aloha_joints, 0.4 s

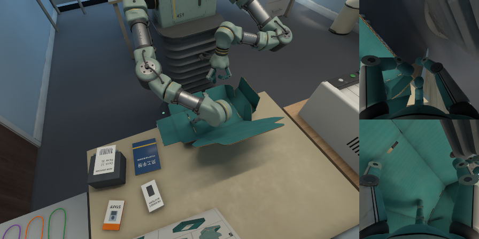R joints 69 13 -85 56 -118 125 75, 447 -67 41, -62 16 -76, -15 94 31, 142, tips 0 -83 146, 70 41 147, -66 43 148. L joints 52 29 -80 140 96 -124 138, 294 57 56, 10 -18 -98, -99 11 -12, 10, tips 0 0 146, 16 -10 108, -16 -9 108. Torso joints 372. Base. Camera 906 -321 704, -57 15 -81, 35 93 -7
[0.909, 0.498, -1.401, 2.449, 1.668, -2.167, 2.417, 0.07, 0.000, 0.000, 0.146, 0.016, -0.010, 0.108, -0.016, -0.009, 0.108, 1.199, 0.230, -1.482, 0.982, -2.054, 2.186, 1.305, 1.00, 0.000, -0.083, 0.146, 0.070, 0.041, 0.147, -0.066, 0.043, 0.148, 0.372, 0.000, 0.000, 0.000]

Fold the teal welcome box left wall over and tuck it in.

[0.910, 0.500, -1.397, 2.446, 1.671, -2.165, 2.412, 0.07, 0.000, 0.000, 0.146, 0.016, -0.010, 0.108, -0.017, -0.010, 0.108, 1.208, 0.103, -1.528, 0.785, -2.043, 2.198, 1.185, 1.00, 0.000, -0.081, 0.148, 0.071, 0.041, 0.147, -0.075, 0.040, 0.146, 0.371, 0.000, 0.000, 0.000]
